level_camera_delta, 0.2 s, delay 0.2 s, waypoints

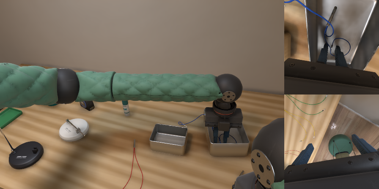R 137 409 153, 0 100 0, 27 0 -96, 110. L 207 607 573, 0 100 0, 98 0 -19, 20. Camera 626, -6 56 82, 99 11 0

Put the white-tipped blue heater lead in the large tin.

R500500500500500500500 L500440500500500500504
